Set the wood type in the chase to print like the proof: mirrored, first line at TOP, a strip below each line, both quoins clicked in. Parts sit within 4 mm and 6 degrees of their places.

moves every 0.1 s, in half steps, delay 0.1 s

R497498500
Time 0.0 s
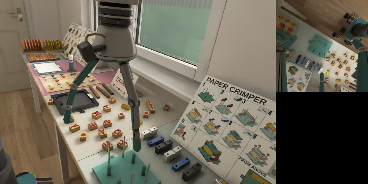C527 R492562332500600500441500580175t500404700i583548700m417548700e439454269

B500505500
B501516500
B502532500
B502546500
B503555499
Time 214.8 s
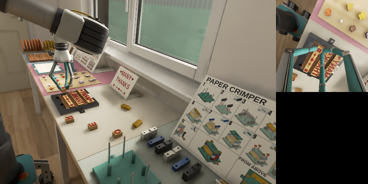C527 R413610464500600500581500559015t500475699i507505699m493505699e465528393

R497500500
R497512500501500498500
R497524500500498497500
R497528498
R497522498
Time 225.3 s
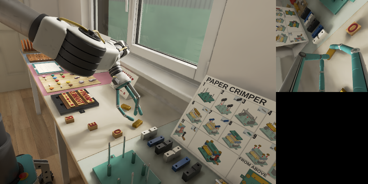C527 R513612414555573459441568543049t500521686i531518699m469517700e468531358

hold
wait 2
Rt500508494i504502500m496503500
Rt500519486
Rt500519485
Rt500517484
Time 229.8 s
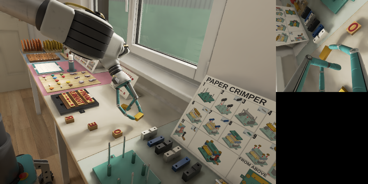C527 R511607415555575463438566542067t500553654i529516700m470517699e472519359

R397462517523456536500
R380478522524448545500
R374488528523444551500
R373492529519444553500
R373494532515444555500
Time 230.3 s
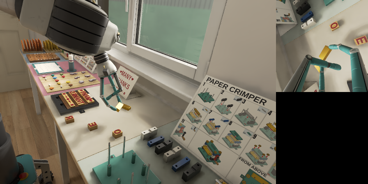C527 R485604422535594495409535521067t500553654i529516700m470517699e471514340

R375496533511442557500
R377496537508442557500
R376498539502442558500
R376498542498444558500
R375500543492444559500
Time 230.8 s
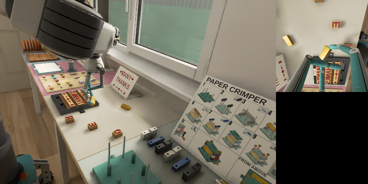C527 R455604430492600504402493479067t500553654i529516700m470517699e470516340

R375500543486444557500
R375504543483444554500
R386518541482448549500
R403534536482456539500
R435546522487472525500
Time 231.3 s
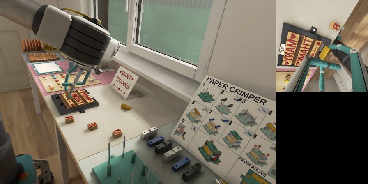C527 R427606438456588482429454448067t500553654i529516700m470517699e469527364

R466546510
R490530500
R497514498
hold
hold
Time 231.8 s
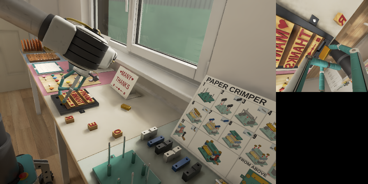C527 R423613439453585477434448445067t500553654i529516700m470517699e467532369

hold
R499508502498496499500
R500520503497494498500
R498524503
R499522502
hold
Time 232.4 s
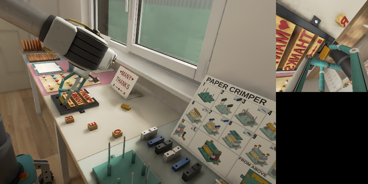C527 R423616439454585474435448444067t500553654i529516700m470517699e466533372

R498506499
R496500495
R496500492498500499500
R498502496489500505500
R502508504479500512500
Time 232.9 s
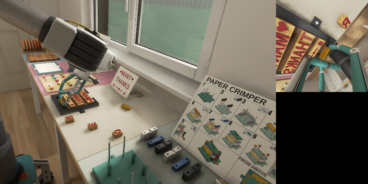C527 R423618438455585474435448444067t500553654i529516700m470517699e466534372

R503512510470500518500
R502514511468500517500
R501512508474500516500
R500512507482500512500
R499512504488500506500
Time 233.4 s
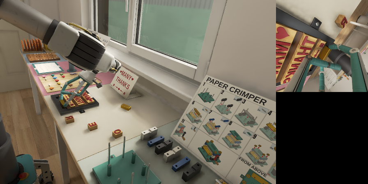C527 R423620439445572458443430457067t500553654i529516700m470517699e461538386

R498512503492500504500
R499508502
hold
hold
hold
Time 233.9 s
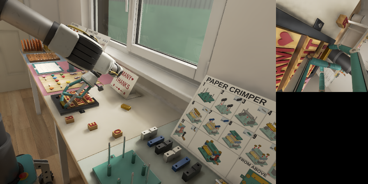C527 R423622439442568454445427460067t500553654i529516700m470517699e460540389

hold
hold
R499500502
hold
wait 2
Ri507504500m495503500
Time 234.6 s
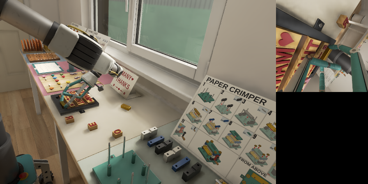C527 R423622439443568454445427460068t500553654i529516700m470518699e460540389

Ri513507500m491505500
Ri516509499m489506500
Ri506503500m496502500
Ri496498500m502499500
Ri492496500m505497500
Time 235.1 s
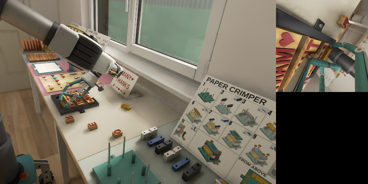C527 R423622439443568455445427460085t500553654i542524699m461523699e460540389

hold
hold
hold
R497476500
R497454500
R499440502
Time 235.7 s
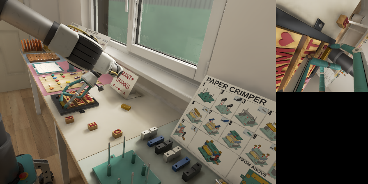C527 R423620439443568454445427460077t500553654i535521699m465520699e461538388

R497444500
R498462499
hold
hold
hold
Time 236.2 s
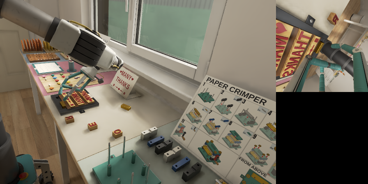C527 R424611439443568455444427460077t500553654i535521699m465520699e463535387

hold
hold
hold
R496498499
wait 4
R497496500
Re504504501
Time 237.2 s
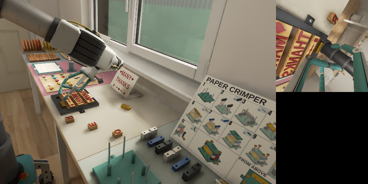C527 R423611439443568454445427460077t500553654i535521699m465520699e463536386

Re508510499
Re511516495
Re512522494
Re515524493
R497496500e515528493
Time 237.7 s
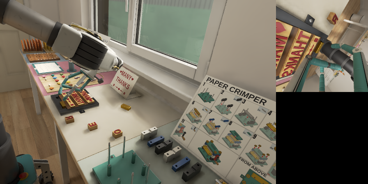C527 R423611439443568455444427460077t500553654i535521699m465520699e465539385

Re516530494
Re516534494
Re516536494
Re516536494
Re517534497
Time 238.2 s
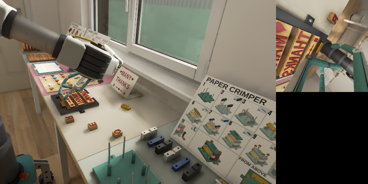C527 R423611439443568455444427460077t500553654i535521699m465520699e469546384

Re517532497
Re514528498
Re511524498
R497500500e507518500
Re504514501
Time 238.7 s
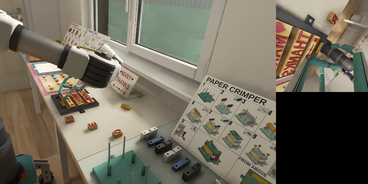C527 R423611439443568455444427460077t500553654i535521699m465520699e472552383

hold
hold
hold
hold
Re508480503
Re515458506
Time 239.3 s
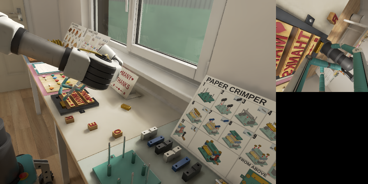C527 R423612439443568454445427460077t500553654i535521699m465520699e472552384

Re520442510
Re519438511
Re516438512
R497496500e514438515
R497478500e511446508
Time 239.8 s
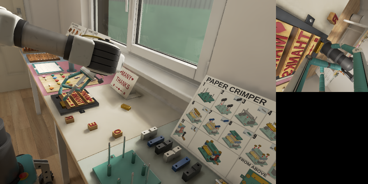C527 R423611439443568454445427460077t500553654i535521699m465520699e476539387

R502458501501504498500e510456493
R523448499507526490500e517456443
R547454497514552478500
R566468494516576464500
R573480494514586456500
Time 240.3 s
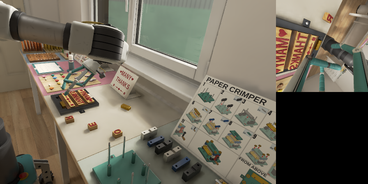C527 R430604440442577474428437472077t500553654i535521699m465520699e480528372

R576490498509590453500
R574492504503592451500
R571494507495592452500
R570494509490592453500
R571496512481590454500
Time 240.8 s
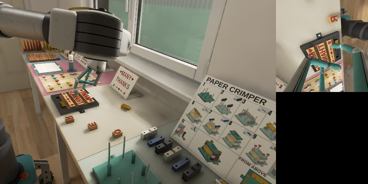C527 R449604442469595507410469531077t500553654i535521699m465520699e479517350

R571496514477592456500e503448530
R572496517469592461500
R573496518464592464500
R575498519459592471500
R578498522457590474500
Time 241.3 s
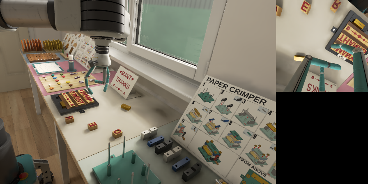C527 R468604445500600494450505586077t500553654i535521699m465520699e480508365

R570498519458582482500
R563498516462570488500e491494602
R553502511466562493500e484482597
R558502512465562497500e473464613
R568500515463570500500e464478629
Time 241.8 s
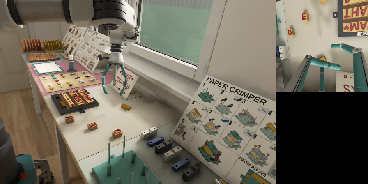C527 R482604446496593464503536593077t500553654i535521699m465520699e477504389

R574502517463570503500e462520625
R565512515471560506500e468564603
R552522510478550506500
R543528506481542506500
R528536503488528503500
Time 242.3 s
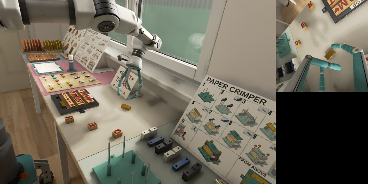C527 R495607448472582451539557572077t500553654i535521699m465520699e470516412

R512544501
R500532500498504499500
R497516498
hold
hold
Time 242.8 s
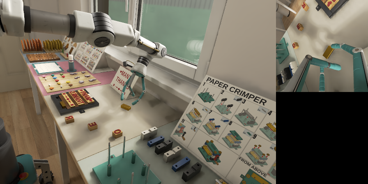C527 R496613448468581450543559568077t500553654i535521699m465520699e467526416

hold
hold
hold
hold
R495496496
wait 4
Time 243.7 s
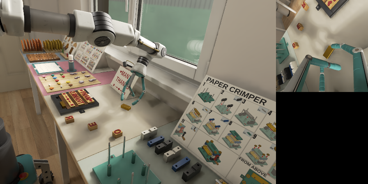C527 R496613448468581451543559568077t500553654i535521699m465520699e467525416

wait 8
R494514501500498500500e491532509
R493530500498496499500e487546511
R491538499
R494532498
R496518499
hold
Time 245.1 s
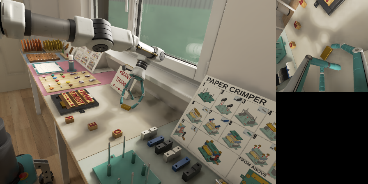C527 R496619448469580449542559568077t500553654i535521699m465520699e466532417

R496500499
hold
hold
Ri494496500m506497500
hold
Ri495497500m505497500
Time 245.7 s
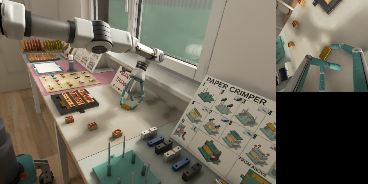C527 R496620448469581449542559568070t500553654i531518699m469518700e465532417

hold
Ri496499501m503498500
Ri495498501m505497500
Ri494498500m506497499
Ri493498499m507497499
Ri492498498m508498498
Ri492499497m508499498
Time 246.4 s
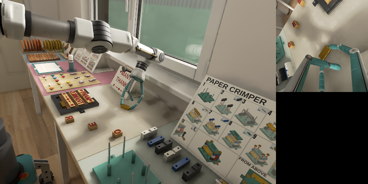C527 R496620448469581449542559568067t500553654i530516700m470516700e465532417

hold
hold
hold
R496476499
R496452499
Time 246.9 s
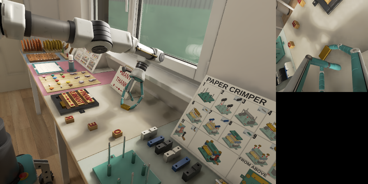C527 R496620448469581449542559568067t500553654i529517699m470516699e466532417

R496430499
R491422499503496500500
R477434501508482496500
R459452502513468492500e522392459
R443466501517456490500e514380461
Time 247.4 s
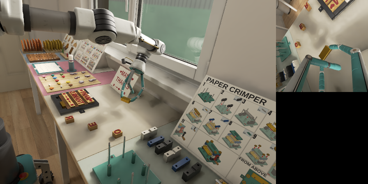C527 R494607449474583450539556573067t500553654i529517699m471516699e471515410

R427476499523444492500e509384457
R414484500530432492500e511404437
R402492499536420494500
R395492498541412498500
R391492498544408504500
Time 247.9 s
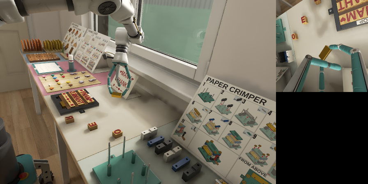C527 R480604449503593463500537593067t500553654i529517699m471516699e473492396

R391494498543406512500
R396496497542404518500
R401496497539404521500
R404496500536406526500e519530402
R404496500532406531500e516548413
